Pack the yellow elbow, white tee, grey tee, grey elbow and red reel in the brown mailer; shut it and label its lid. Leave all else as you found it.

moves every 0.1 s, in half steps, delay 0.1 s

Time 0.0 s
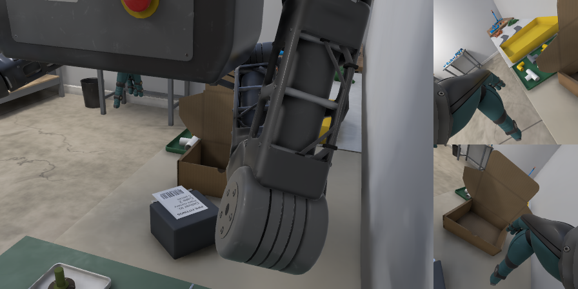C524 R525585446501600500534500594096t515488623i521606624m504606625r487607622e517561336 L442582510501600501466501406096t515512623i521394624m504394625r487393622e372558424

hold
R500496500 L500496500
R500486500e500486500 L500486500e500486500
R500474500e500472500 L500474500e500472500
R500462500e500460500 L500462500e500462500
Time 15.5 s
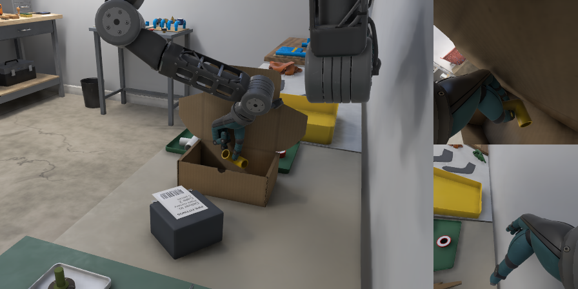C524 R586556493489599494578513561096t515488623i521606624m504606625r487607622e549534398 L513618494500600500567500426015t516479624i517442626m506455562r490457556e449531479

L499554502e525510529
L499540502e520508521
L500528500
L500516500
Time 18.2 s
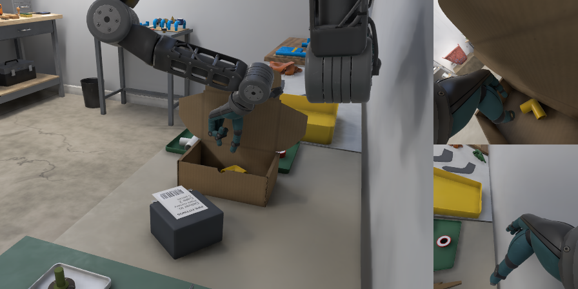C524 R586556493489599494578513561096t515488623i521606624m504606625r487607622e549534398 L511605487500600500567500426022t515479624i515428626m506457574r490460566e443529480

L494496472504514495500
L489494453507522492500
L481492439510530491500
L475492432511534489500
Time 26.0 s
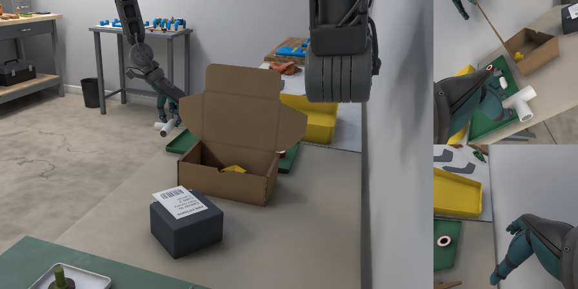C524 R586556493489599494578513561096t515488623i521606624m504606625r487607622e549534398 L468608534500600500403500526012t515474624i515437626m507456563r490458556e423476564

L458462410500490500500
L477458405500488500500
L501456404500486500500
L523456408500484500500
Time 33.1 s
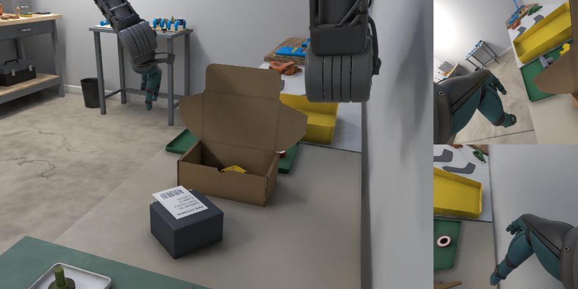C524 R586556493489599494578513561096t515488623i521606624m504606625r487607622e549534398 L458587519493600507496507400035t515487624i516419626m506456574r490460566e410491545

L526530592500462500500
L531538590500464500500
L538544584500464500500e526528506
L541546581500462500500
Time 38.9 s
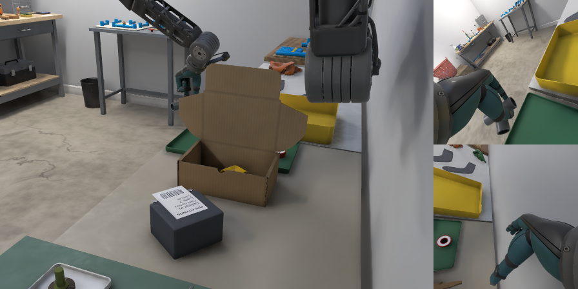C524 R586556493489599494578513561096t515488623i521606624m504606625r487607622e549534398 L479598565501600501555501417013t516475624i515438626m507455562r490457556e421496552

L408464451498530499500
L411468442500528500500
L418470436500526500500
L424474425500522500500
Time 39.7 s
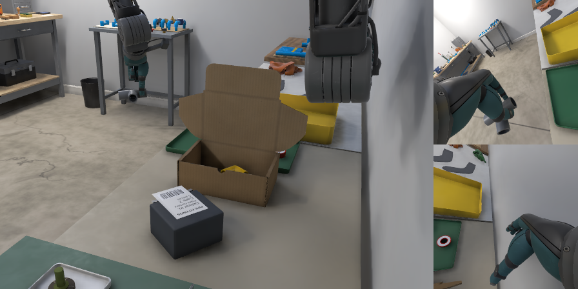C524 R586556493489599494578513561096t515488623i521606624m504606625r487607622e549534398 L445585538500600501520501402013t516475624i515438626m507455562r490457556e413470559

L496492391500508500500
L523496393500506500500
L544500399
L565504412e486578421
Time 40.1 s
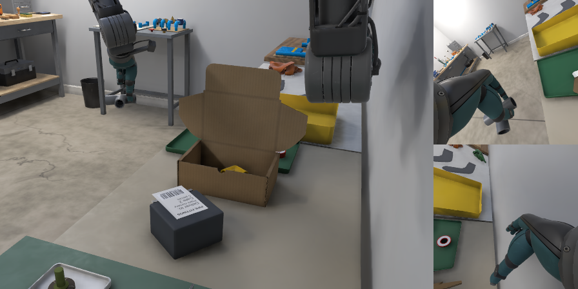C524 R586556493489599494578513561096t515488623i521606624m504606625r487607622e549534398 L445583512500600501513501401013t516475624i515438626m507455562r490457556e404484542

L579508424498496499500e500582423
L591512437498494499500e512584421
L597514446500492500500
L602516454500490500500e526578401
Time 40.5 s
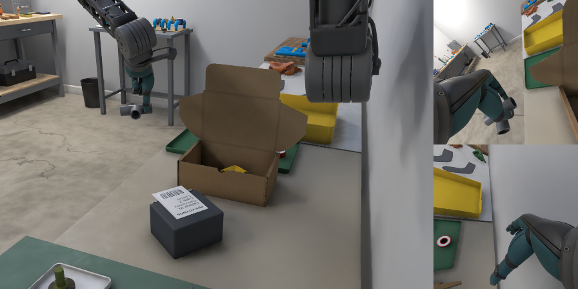C524 R586556493489599494578513561096t515488623i521606624m504606625r487607622e549534398 L459585498500600500515500401013t516475624i515438626m507455562r490457556e405498529

L603518461500486500500e529570387
L604520466498484499500e535562372
L605522468501482498500e546554361
L603524472501478498500e563544355
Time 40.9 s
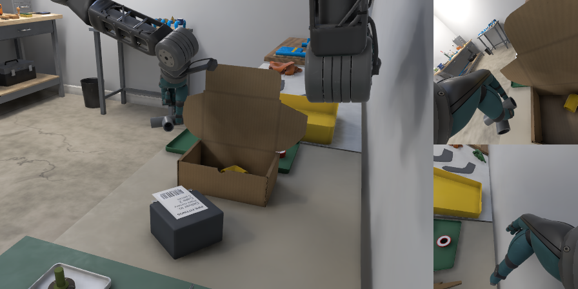C524 R586557493489599494578513561096t515488623i521606624m504606625r487607622e549534398 L481588489500600500525500403013t516475624i515438626m507455562r490457556e411513505

L603526474501476498500e579538374
L587522480500478500500
L566516485500484500500
L533510492499492497500
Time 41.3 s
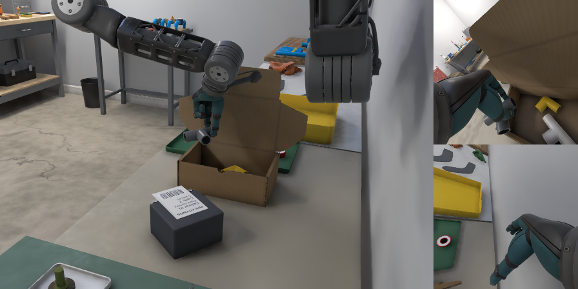C524 R586556493489599494578513561096t515488623i521606624m504606625r487607622e549534398 L502594484500600500540501408013t516475624i515438626m507455562r490457556e426522480

L510504497499496497500
hold
L500498500500500500500
L500504500
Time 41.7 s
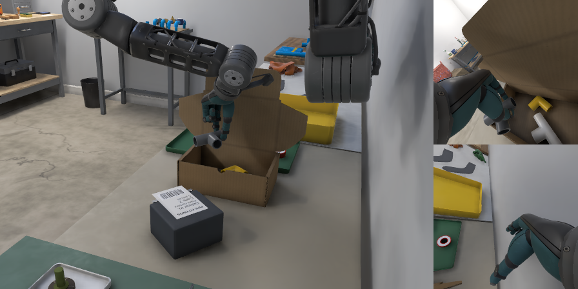C524 R586556493489599494578513561096t515488623i521606624m504606625r487607622e549534398 L506595483500600500544500410013t516475624i515438626m507455562r490457556e431524478

L499524502
L499548504t500483495i503516494
L500568504
L500578504
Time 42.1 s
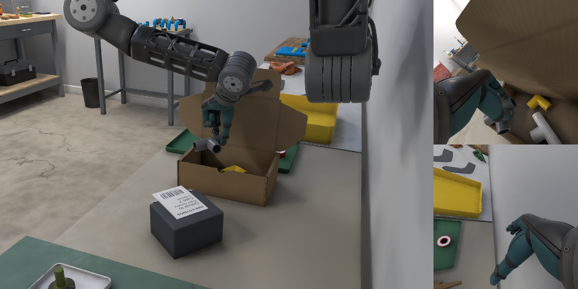C524 R586556493489599494578513561096t515488623i521606624m504606625r487607622e549534398 L506600483500600500544500410013t515475624i515438626m507455562r490457556e432524478

L499578504
L499574502
L500568500e533514509
L500558500
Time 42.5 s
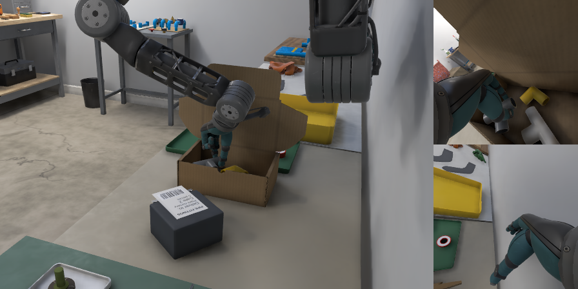C524 R586556493489599494578513561096t515488623i521606624m504606625r487607622e549534398 L506619484500600500544500410013t514475624i516438626m507455562r490457556e440528479

L499542502
L498528499t502483496
L500514500
hold
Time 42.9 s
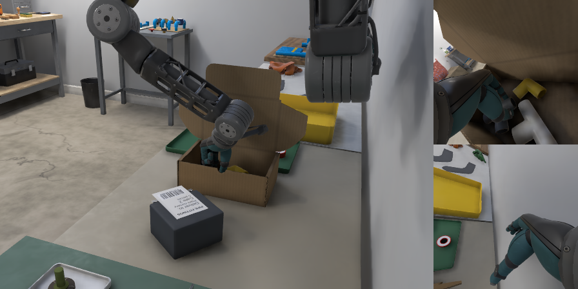C524 R586556493489599494578513561096t515488623i521606624m504606625r487607622e549534398 L506627484500600500544500410013t514475624i516438626m507455562r490457556e443529479

hold
hold
Lt502491498i501508498
Lt499500500i500501500
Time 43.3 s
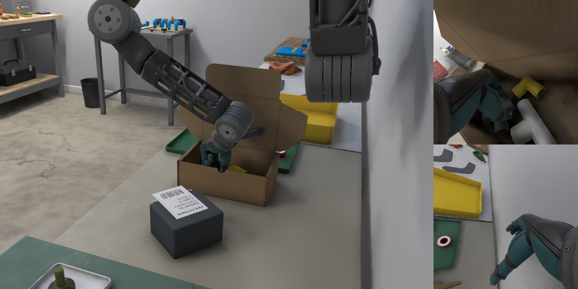C524 R586556493489599494578513561096t515488623i521606624m504606625r487607622e549534398 L506627484500600500544500410013t515475624i516438626m507455562r490457556e444529479

Lt500502500i500498500
Lt500504500i500496500
Lt500506500i500490500m500500502r500501502
Lm500501506r500502506
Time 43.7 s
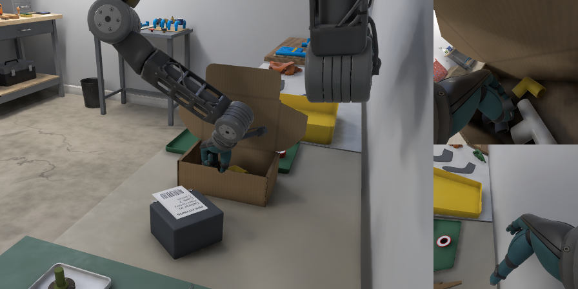C524 R586556493489599494578513561096t515488623i521606624m504606625r487607622e549534398 L506627484500600500544500410019t515478624i516434626m507455562r490457556e444529479

Lt501500500i499495500r500503507
Lm499500506r500502506
L500488500t500497500m499500506r500500504
L500462500m500501505r500500503
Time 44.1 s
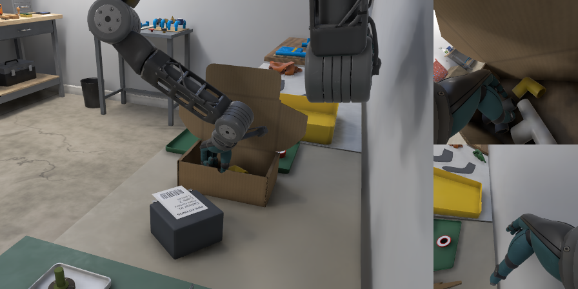C524 R586556493489599494578513561096t515488623i521606624m504606625r487607622e549534398 L506626484500600500544500410023t515479624i515427626m506456571r490460564e443529479

L501436498
L500420496r500500501
L500420496
L498430495e474490501
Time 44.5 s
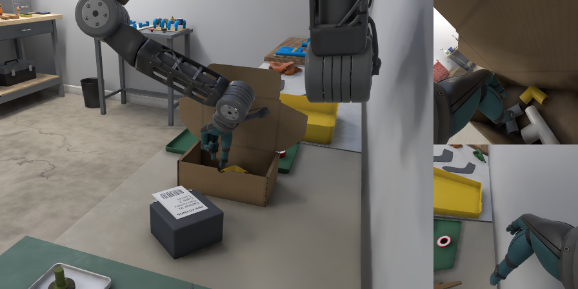C524 R586556493489599494578513561096t515488623i521606624m504606625r487607622e549534398 L506613483500600500544500410022t515479624i515427626m507457574r490460566e437527478

L500454496
L501480498
hold
hold
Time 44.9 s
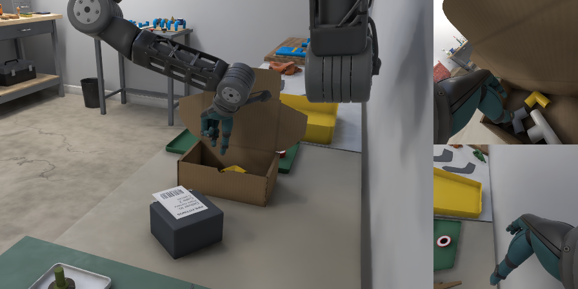C524 R586556493489599494578513561096t515488623i521606624m504606625r487607622e549534398 L506605483500600500544500410022t515479625i515427626m507457574r490460566e434525478

L487498501501510503500t500505500i500496500
L472494500500522504500t500509500i500491500
L457494500500530506500
L454492503500536506500
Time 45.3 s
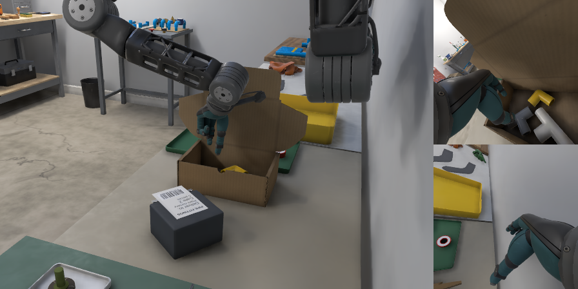C524 R586556493489599494578513561096t515488623i521606624m504606625r487607622e549534398 L502604483498600500534501406031t515484625i515421626m507457574r490460566e430524480

L450492502500538506500
L447490503500538504500
L447490503500538504500
L448490507500540504500
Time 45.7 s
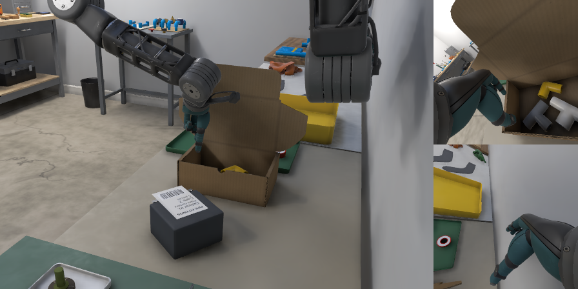C524 R586556493489599494578513561096t515488623i521606624m504606625r487607622e549534398 L491602484494600502507502400035t515487625i515418626m507457574r490460566e419519489

L447490509500540504500e457470565
L447488509500538504500e463468567
L446486511500538504500
L445486513502538505500
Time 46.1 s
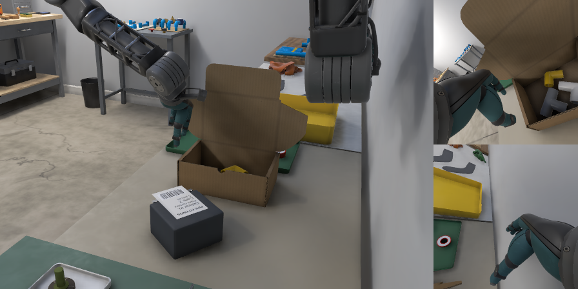C524 R586556493489599494578513561096t515488623i521606624m504606625r487607622e549534398 L480599486492600504478502402035t515487625i515418626m507457574r490460566e410513502

L446486517503538503500
L447484520501538503500
L448484529501538503500
L449482532503538503500
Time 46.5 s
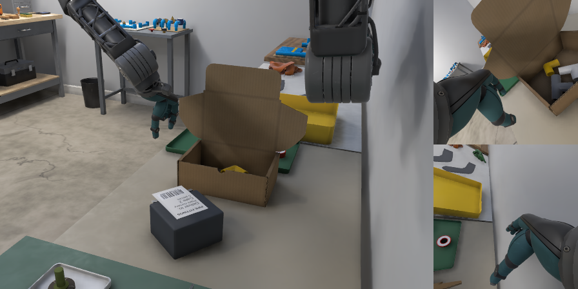C524 R586556493489599494578513561096t515488623i521606624m504606625r487607622e549534398 L467596491491599509448503415035t515487625i515418626m507457574r490460566e403501520

L453482537503538503500
L456484545501540503500
L464486554502540501500
L472486560502538501500
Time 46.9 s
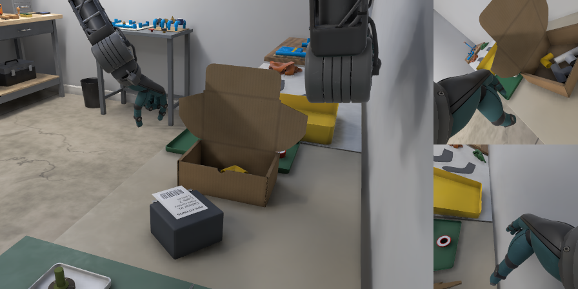C524 R586556493489599494578513561096t515488623i521606624m504606625r487607622e549534398 L458593499492599513428503431035t515487625i515418626m507457574r490460566e402492533

L483490566502538501500
L491494572502538501500
L503500574502538501500
L511506575500538500500
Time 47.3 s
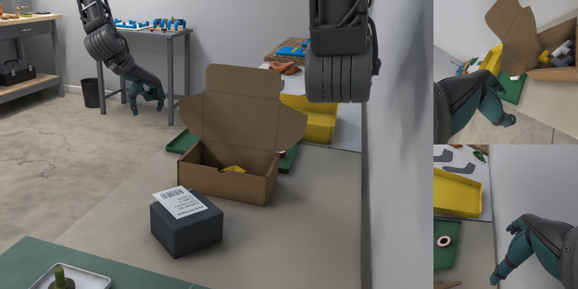C524 R586556493489599494578513561096t515488623i521606624m504606625r487607622e549534398 L455591513496599516411504454035t515487625i515418626m507457574r490460566e407479549

L522514575500538500500
L530522576499538502500
L541530572500540500500
L549536567498540499500
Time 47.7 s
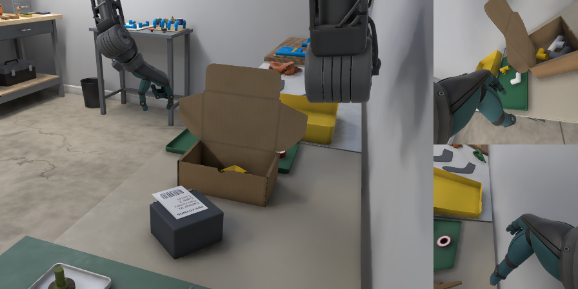C524 R586556493489599494578513561096t515488623i521606624m504606625r487607622e549534398 L461594529500599516402503481035t515487625i515418626m507457574r490460566e413471559

L559546558497538501500
L570552547497538501500
L582554528496538500500
L589554514495536502500
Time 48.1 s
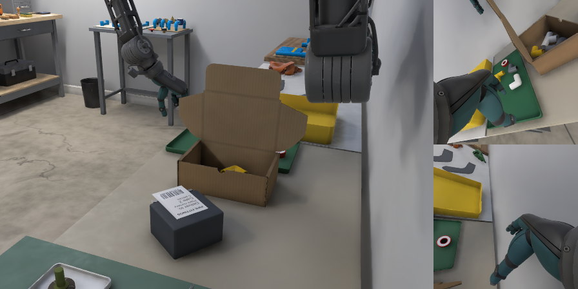C524 R586556493489599494578513561096t515488623i521606624m504606625r487607622e549534398 L475604540505599514401503510035t515487625i515418626m507457574r490460566e416475559

L598548496494534504500
L603536478492532503500
L593524470492526503500e518574464
L576514472494522504500e515564463
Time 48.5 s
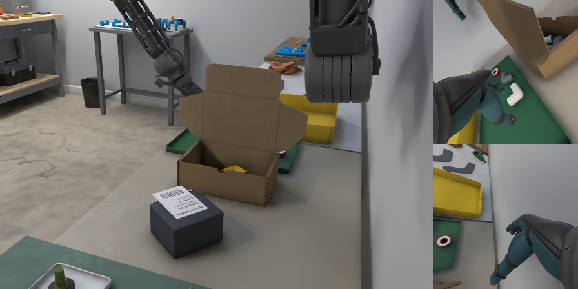C524 R586556493489599494578513561096t515488623i521606624m504606625r487607622e549534398 L496613538506599508406503534035t515487625i515418626m507457574r490460566e420490555

L569512471495518507500e524558471
L589504464493520506500
L596500458493520506500
L582496461493516506500
